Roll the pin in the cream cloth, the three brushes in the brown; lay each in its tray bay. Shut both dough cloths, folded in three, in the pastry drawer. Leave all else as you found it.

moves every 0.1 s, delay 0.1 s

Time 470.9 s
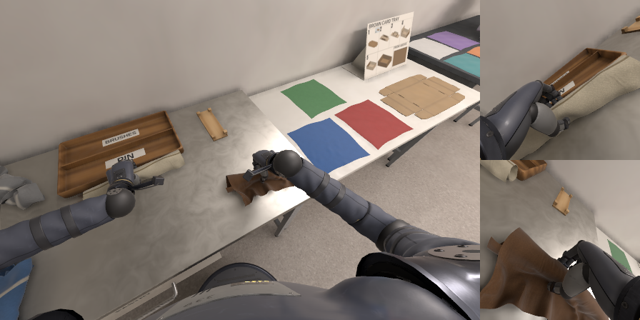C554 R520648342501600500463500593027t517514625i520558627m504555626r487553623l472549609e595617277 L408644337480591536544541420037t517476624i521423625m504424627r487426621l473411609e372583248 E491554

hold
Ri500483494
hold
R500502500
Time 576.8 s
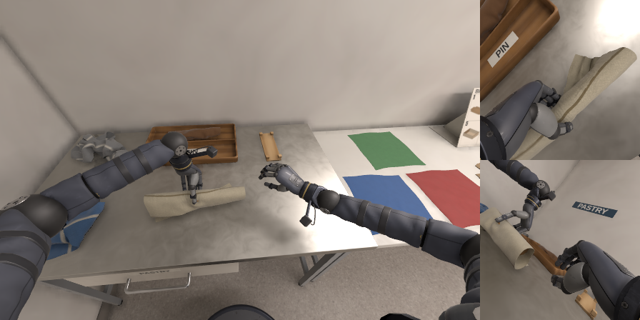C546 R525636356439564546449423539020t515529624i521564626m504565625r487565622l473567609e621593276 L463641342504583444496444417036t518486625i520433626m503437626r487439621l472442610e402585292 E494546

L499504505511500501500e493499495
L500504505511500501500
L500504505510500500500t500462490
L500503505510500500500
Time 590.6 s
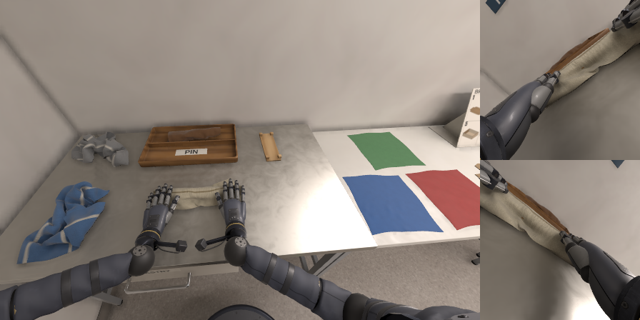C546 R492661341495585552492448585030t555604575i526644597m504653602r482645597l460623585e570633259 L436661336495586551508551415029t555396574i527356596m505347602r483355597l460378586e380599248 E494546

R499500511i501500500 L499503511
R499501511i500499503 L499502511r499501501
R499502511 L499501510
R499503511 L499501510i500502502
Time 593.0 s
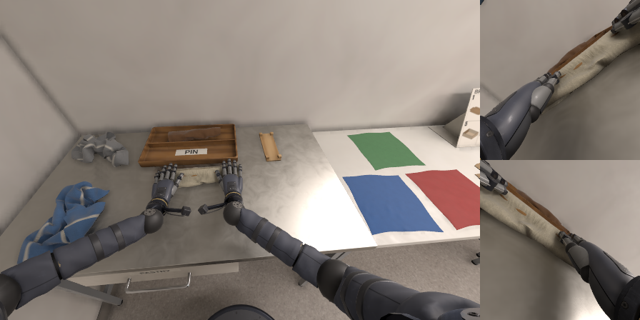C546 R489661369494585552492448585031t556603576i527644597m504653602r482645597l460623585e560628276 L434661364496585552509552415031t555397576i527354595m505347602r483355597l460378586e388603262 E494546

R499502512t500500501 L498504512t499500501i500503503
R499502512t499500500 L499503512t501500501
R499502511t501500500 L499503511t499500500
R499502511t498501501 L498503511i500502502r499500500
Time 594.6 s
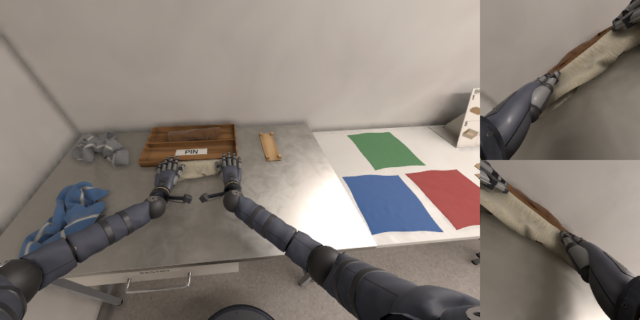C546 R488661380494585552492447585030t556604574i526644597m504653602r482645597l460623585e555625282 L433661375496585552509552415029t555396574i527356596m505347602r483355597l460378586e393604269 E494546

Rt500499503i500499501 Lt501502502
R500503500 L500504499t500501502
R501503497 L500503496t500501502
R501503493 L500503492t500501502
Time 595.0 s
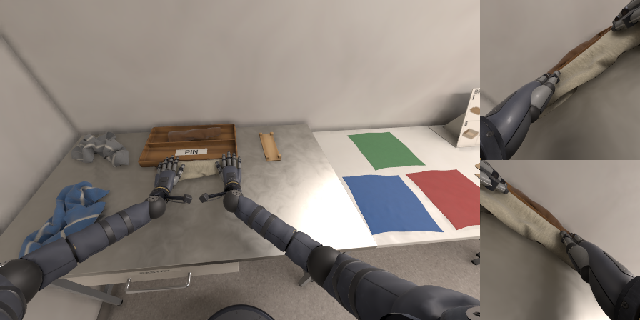C546 R488661380494585552492447585029t555604574i526644597m504653602r482645597l460623585e555625282 L433661375496585552509552415029t556396574i527357597m505347602r483355597l460378586e393604268 E494546

R501503490 L501503489
R501502488 L501503487i500502502
R502502487 L501502486t500499499
R502502486t500501499 L501503486i500503503r500501502
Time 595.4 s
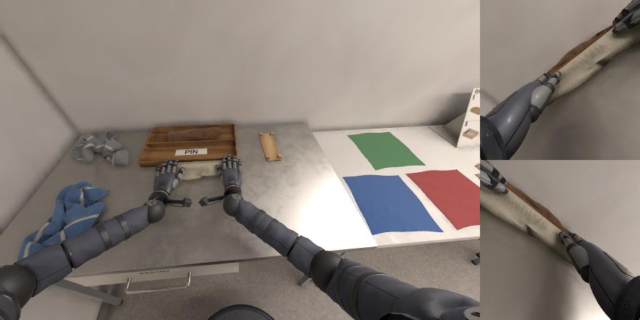C546 R489661376494585552492448585031t555603576i527644596m504653602r482645597l460623585e557627279 L433661371496585552509552415031t556397576i527356595m505347602r483354596l460378586e391604265 E494546

R501502487t500501498 L501503486r499501502
R501503487t501501498i500498502 L501503486i500503504
R501503487 L501504486t501500500r499502502
R501503486t499500500i500497503 L501504486r500501501
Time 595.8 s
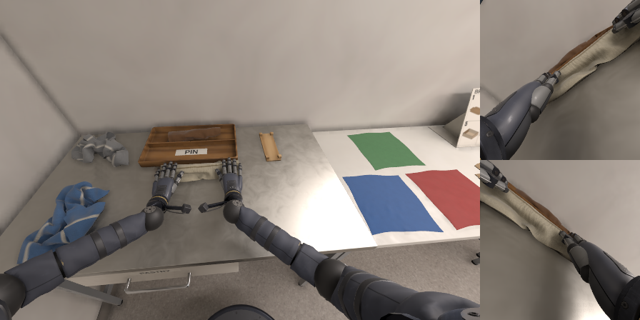C546 R489661370494585552492447585031t556604575i527645595m504654602r482646596l460623585e559629275 L433661365495585552508552415030t556396575i527355595m505347602r482353595l460378586e389604262 E494546

R502503486t499500500i500497504m500499501r501498502 L501504486i500505505r500502502
R501503488 L501504487r500504504
R501504491i500496505 L501504490t499499500i500505506
R501504495i500495506 L501505494r500504504
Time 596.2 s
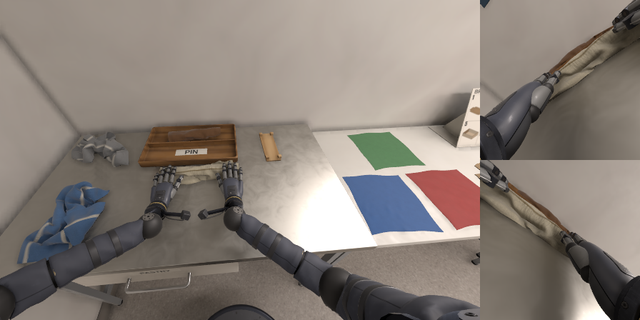C546 R490661364494585553492447585031t555604574i527645594m504654601r482645597l460623585e561630271 L434661359495585552509553415031t557397575i527356595m504346601r482354596l460378586e387604258 E494546

R500504498m500498502r500499502 Li500505505
Lt498499500m500502502
Ri499495506 Lt501500500i501505505r501504504
Rm500498503 Lt500500499r501504504
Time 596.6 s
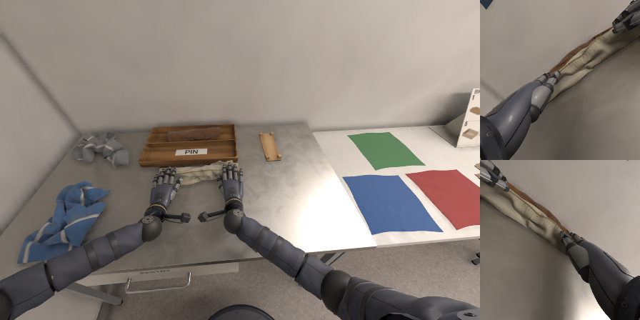C546 R490661363494585553492447584031t555604574i527645595m504654601r482645598l460623585e561631270 L434661358495585553508553416030t555396574i526357596m504346601r482355597l460378586e387604257 E494546

Lt501500500r501504504
Rm501497503 Lt499500500r501504505
hold
Rr501499500 Li500504505
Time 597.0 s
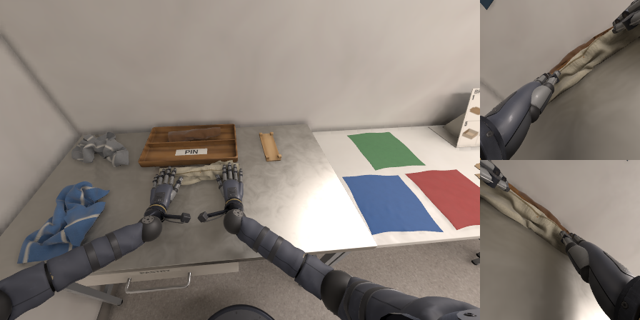C546 R490661363494585553492447584031t555604574i527645596m504654601r482645598l460623585e561631270 L434661358495585553508553416029t556396574i527357597m504347602r482356598l460378586e387604257 E494546

Lt501500500m500502502r501503503
Lt501500500
Rm500497503 Li500503504
Rm500497504 Li500503503
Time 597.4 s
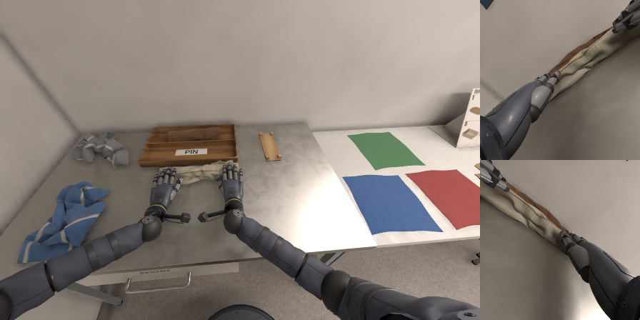C546 R490661363494584553492446584030t555604574i527644596m505654601r483644598l460623585e561631270 L434661358495585553508553416029t556396574i527357598m504346601r482356599l460378586e387604257 E494546

Rr500501500 L499505500r501501502
Lm500502503
Ri500494505 Li500504504m500502503r500500501
R500501501497500499500 L500502500i500504503
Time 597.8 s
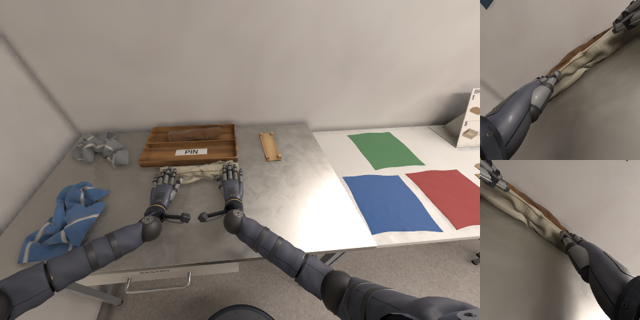C546 R490661363494584553492446584030t555604574i527644597m504654601r483645597l460623585e561631270 L434661358495585553508553416029t556396574i527358599m504346601r483357600l460378586e386604257 E494546

R500495502 L500496501497500500500r500499499
R500490503497501499500 L499491503496501501500i501499496m500502502
R500485505497501499500i500496504m500499500 L499488505i501496494m500500499
R499485508i500499501m500502498 L499487508498500500500i500496493m500499498r499500499
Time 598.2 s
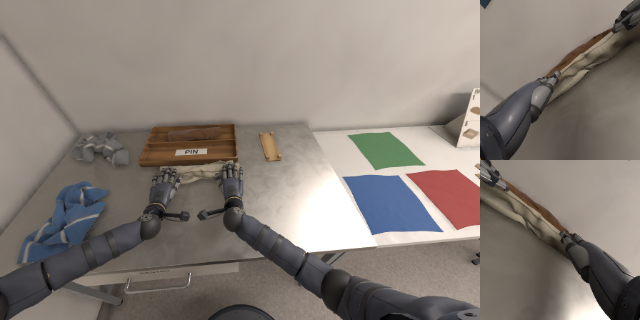C546 R490659363496586551492448585026t555604574i527639600m504651605r483645598l460623585e561630270 L434659358495586551508551414026t556396574i527362603m504348604r483356599l460378586e385603257 E494546

R499491513499500500500i500502498m500503497 L499492512i500497497m500498498
R499496519i500504497m500502498 L499496518
R498498524 L498499524i500499500r500501500
R497499527i500503497e492491520 L498499528r500496495e508498519
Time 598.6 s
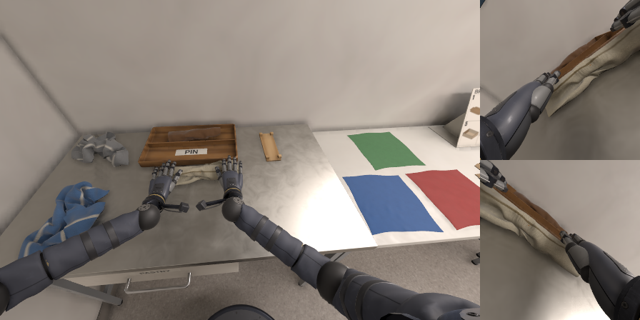C546 R490655369496587550492450586028t555604574i527640600m504653602r483645598l460623585e559628275 L434655363495587549508550413029t556396574i527357597m504347602r482359602l460378586e386601261 E494546

R497499529 L497499529
R498499529 L497499529r500495494
R498500528 L498499527
R497503525 L498502525
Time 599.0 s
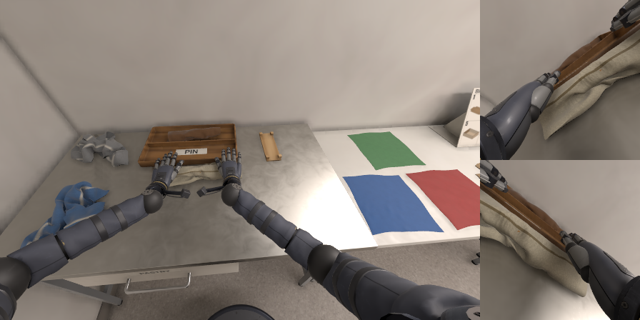C546 R489654381496587550492450586029t555604574i527643597m504653602r483645598l460623585e555624283 L433655376495587549508549413029t556396574i527356597m504347602r483358601l460378586e390600269 E494546

R498507521 L498507522r500501500
R499511515 L499511516r500497496
R500513507 L500513507
R500510501 L500511500r499495494
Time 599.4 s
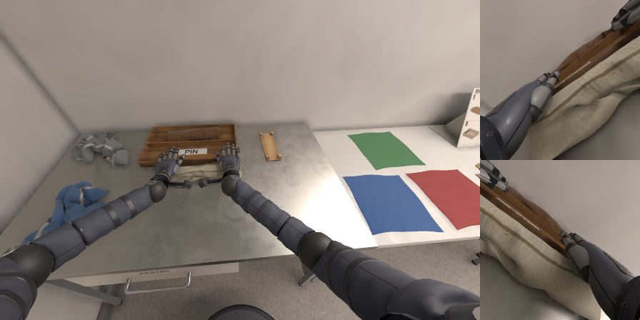C546 R488657390496587549492450586029t555604574i527643597m504653602r483645598l460623585e549620289 L432657385495587549508549413029t556396574i527357597m504347602r483360603l460378586e397602275 E494546

Rt499501500
hold
Rt500501500
R501505502 Lr500501500
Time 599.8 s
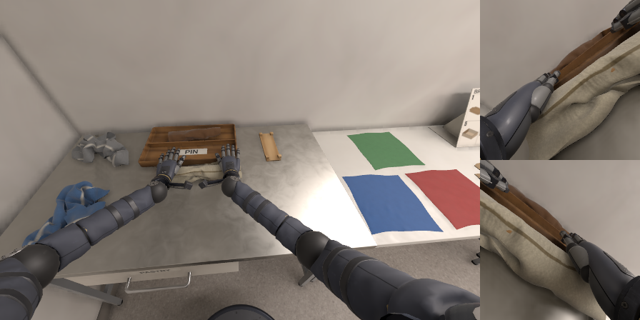C546 R487659391495587550492450586029t555604574i527643597m504653602r483645598l460623585e548620290 L432659386496587550508550414029t555396574i527357597m504347602r482358601l460378586e397603276 E494546

Rt501499500 Lr500497496
Rt499500500
Rt501499500
Rt501500500 L499506500
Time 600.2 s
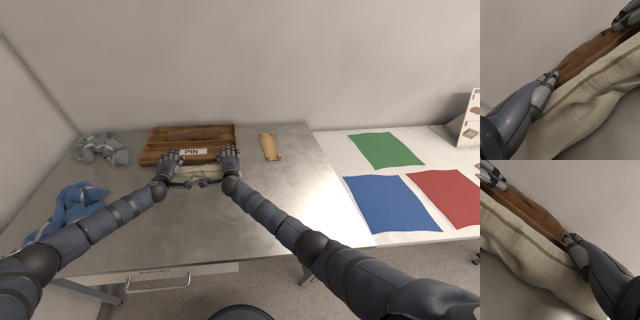C546 R487659392495587550492450586029t554604574i527643597m504653602r483645598l460623585e548620290 L432659386496587549508549413029t555396574i527357597m504347602r483359602l460378586e397603276 E494546

R501504500t500500501 L499505500
R501503500t500500501 L499504500
Rt501499500 Lr500501500
Rt502499500 Lt500501501r500497496
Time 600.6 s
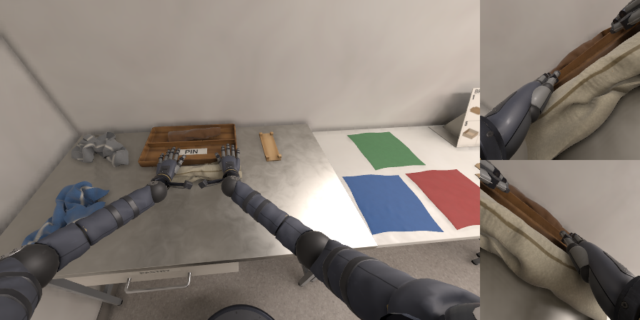C546 R487659391495587550492450586029t555604575i527643597m504653602r483645598l460623585e548620289 L432658386496587549508549413029t556396574i527357597m504347602r483358601l460378586e397603275 E494546

Rt501499500 L500503499
Rt501500500
hold
L500504500
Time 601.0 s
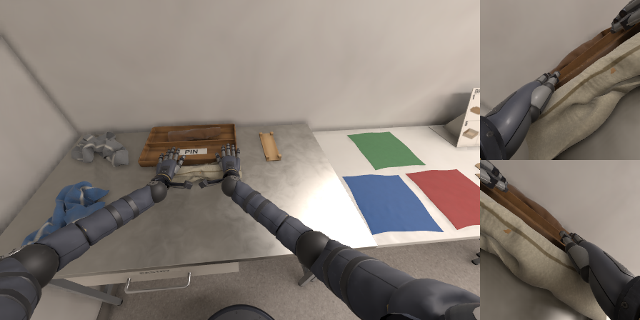C546 R487658391495587550492450586030t556603575i527643597m504653602r483645598l460623585e548620289 L432658386496587549508549413030t555396575i527357597m504347602r483358602l460378586e397603275 E494546

Lt501500500
Lt502500499
Lt501500499
hold
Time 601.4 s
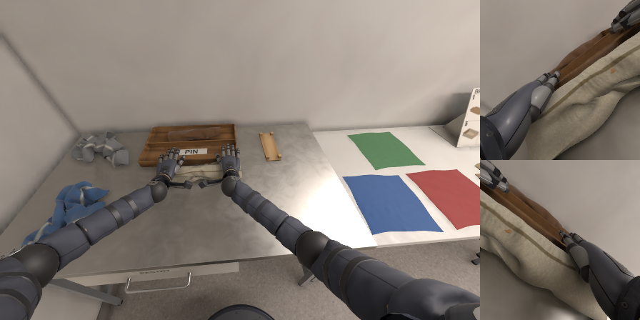C546 R487659391496587550492450586030t557604574i527643597m504653602r483645598l460623585e548620289 L432658386496587549508549413030t556396575i527357597m504347602r483358601l460378586e397603275 E494546

hold
Lt500499500
L500504499t502500500
R502503498 L500504497t500500501
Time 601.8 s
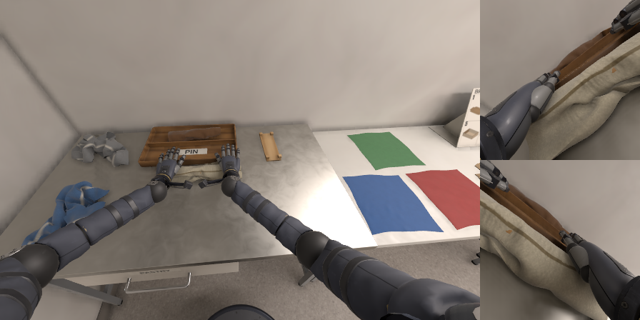C546 R487659391496587550492450586030t557604574i527643597m504653602r483645598l460623585e548620289 L432658386496587549508549413029t556396574i527357597m504347602r483358601l460378586e397603275 E494546

R502503495 L499503494t500501501
R502503492 L499503491t499500501r500501500
R502503489 L499503489t498499500r499497496
R502503487 L500503487t496498500
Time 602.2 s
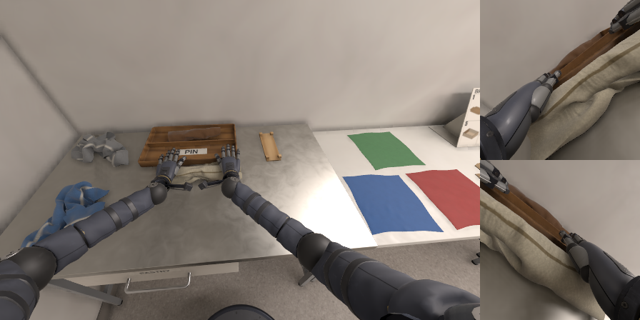C546 R487658389496587550492450586030t557604574i527643597m504653602r483645598l460623585e549621288 L432659384496587549508549413030t557397575i527357597m504347602r483359602l460378586e396603274 E494546

R502503487 L501504487
R503503487 L501503487
R503503487 L501503487r500497496
R502503487 L501503487t502501500
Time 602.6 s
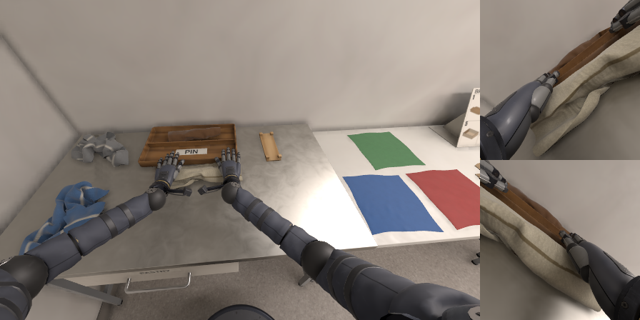C546 R488658384496587550492450586030t557604574i527643597m504653602r483645598l460623585e552624284 L432659379496587549508550414028t553395574i527357597m504347602r482358601l460378586e394604270 E494546

R502503487 L501503487t502501500
R502503487 L501503487
R502502487 L501503486t503502501
R502503487 L501503487
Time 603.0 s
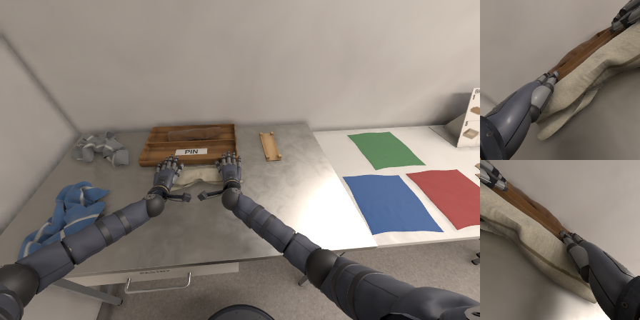C546 R488659378496587550492450586029t557604574i527643597m504653602r483645598l460623585e554626280 L433659373496587550508550414028t554395574i527357597m504347602r483358601l460378586e392604266 E494546

R503504487 L502504487t503502501
R503503487 L502504486t503502501
R502503487 L501504486t501501501
R502503487t499499501 L501504487t502501502
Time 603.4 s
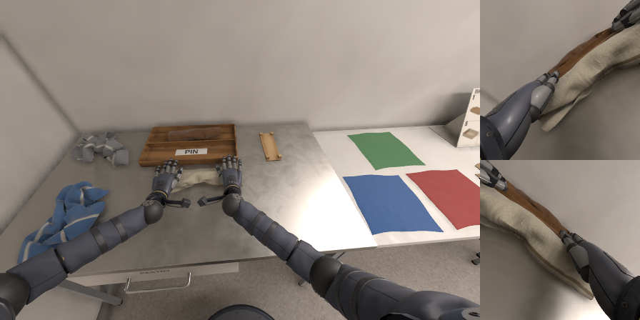C546 R489659373495587550493450586029t557604574i527643597m504653602r483645598l460623585e556628276 L433659368496587550508550414029t555396574i527357597m504347602r483358601l460378586e390605262 E494546

R502503487 L502504487
R502503487t499499501 L502503486
R502504487t500499501 L501503487t503502502
R502504489 L501503489
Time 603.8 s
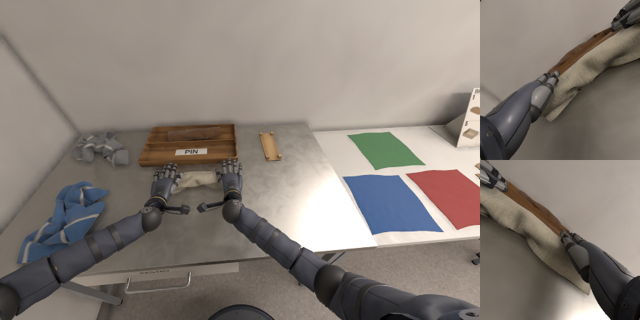C546 R489659367495586550493450586029t555604574i527643597m504653602r483645598l460623585e558630272 L434659362496587550508550414029t555395574i527357597m504347602r483358601l460378586e388605258 E494546

R501503493t499500501 L501503492
R501503496 L500503496t503503502
Rt499500502
Rt500499502
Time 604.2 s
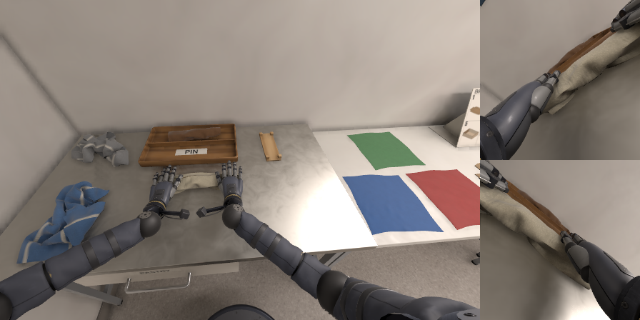C546 R490659364495586550492450586029t554604574i527643597m504653602r483645598l460623585e559631270 L434659359496586550508550414029t556396574i527357597m504347602r483358601l460378586e387605256 E494546

Rt501499502 Lt502502503
hold
hold
hold
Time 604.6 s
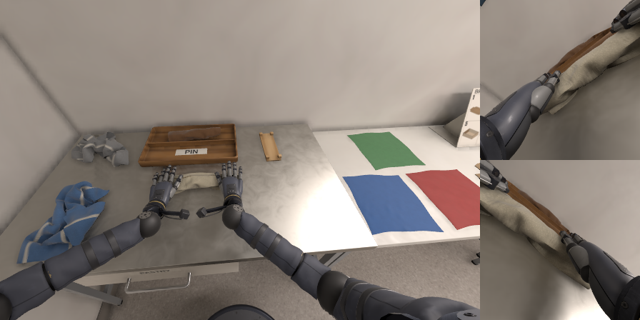C546 R490659364495586550492450586029t556604574i527643597m504653602r483645598l460623585e559631270 L434659359496586550508550414030t557397574i527357597m504347602r483358601l460378586e387605256 E494546

Rt500499501
hold
Rt500499501
Lt501502502
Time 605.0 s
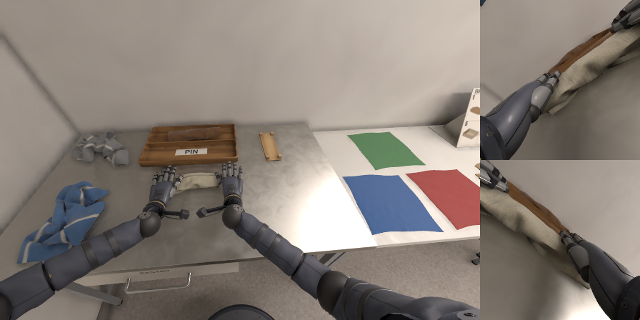C546 R490659364495586550492450586029t555604574i527643597m504653602r483645598l460623585e559631270 L434659359496586550508550414030t556396574i527357597m504347602r483358601l460378586e387605256 E494546

hold
R501503498t500499502 L500504498t501502502
R501503495 L500504495
R502503492 L500503491
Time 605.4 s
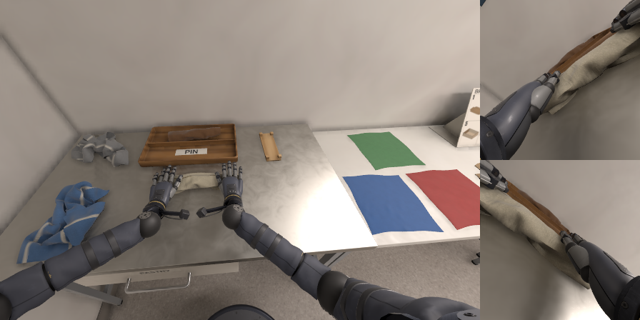C546 R490659364495586550493450586029t555604574i527643597m504653602r483645598l460623585e559631269 L434659359496586550508550414030t556396574i527357597m504347602r483358601l460378586e387605256 E494546

R502504489 L501503488
R502504488 L501503487t502502502r500501500
R503503487 L501503487t501501501r500500499
R503503487 L501504487t500499500r500498497
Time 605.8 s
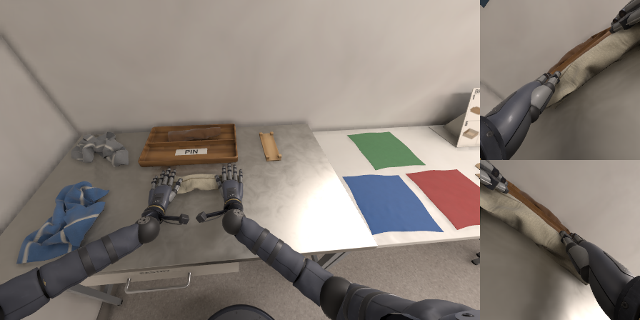C546 R490659360495586550492449586029t556604574i527643597m504653602r483645598l460623585e560632266 L435659354496586550508550414031t556398576i527357597m504347602r482357600l460378586e386605253 E494546

R502504487 L502504486t499498499r500497496
R502504487 L502504486r500497495
R502503487 L502503487r501498496
R502503487 L501503487r501498496
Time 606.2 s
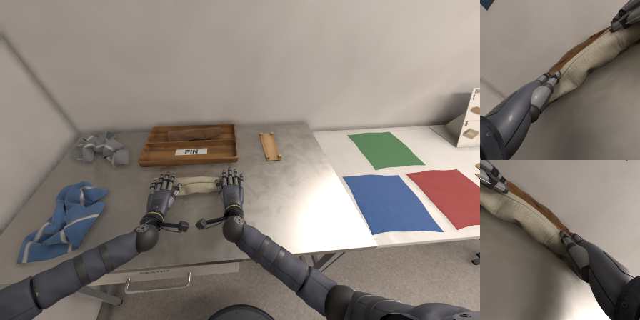C546 R491660354495586550492449586029t556604574i527643597m504653602r483645598l460623585e562633262 L435660349495586550508551414030t556397575i527357597m504347602r482355597l460378586e384605250 E494546

R502502487 L502503486r501499497
R502501487t500501499 L502502486r500497494
R501501487 L502502486r500497493
R501502487 L501503486r500496492
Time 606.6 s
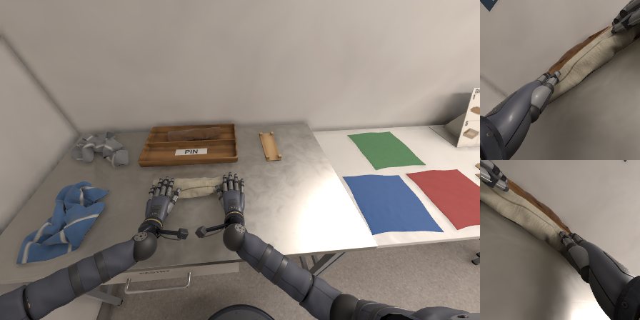C546 R491661348496587550492450586030t556603576i527643597m504653602r483645598l460623585e563634258 L436660343495586550508550414030t556396575i527355595m504347602r482353596l460378586e383605246 E494546

R501503488t500500499 L501503486i500502503r500500499
R502504488t501500500 L501502486i500503504r500502504
R502503487t500500499i500498503 L501502487r500505508
R501503489t500501500 L502503488i500504504m500502503
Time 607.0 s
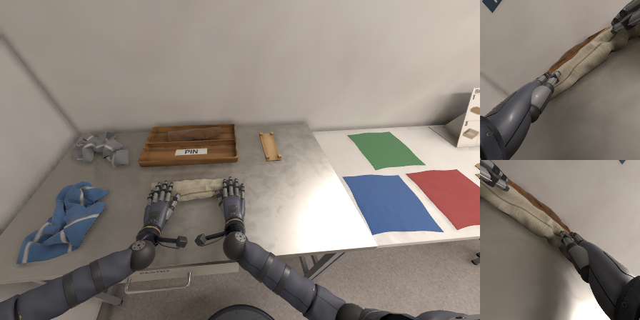C546 R492661343496586550492449586031t556604574i527646594m505654601r483645598l460623585e564635254 L436660338495586550508551414031t556396575i526355595m504345600r482351592l460378586e382604243 E494546

R501503492i499496505 L501503491i500504504m500503503
R501503495i499495506 L501503494i501504504m501504504
Rt500499500i499494507
Rt500499500i499494507m500498502 L500503499m501504504
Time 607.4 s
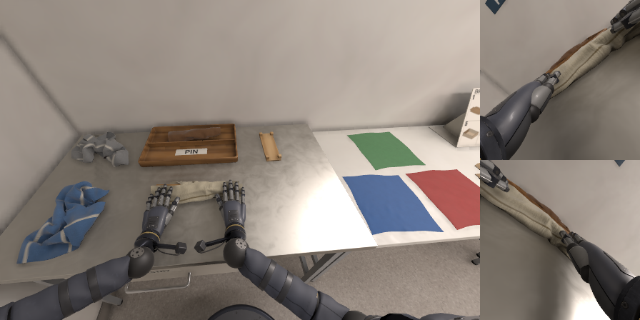C546 R492661339496586551492449586031t556604574i527646593m505654601r483645598l460623585e565635251 L436661334495586551508551414030t556396575i526357597m504345600r482355597l460378586e381604241 E494546

Rt500500501i499494508 Lm501504505
Ri499493508
Ri499492509 Lm500505505
Lm500505506
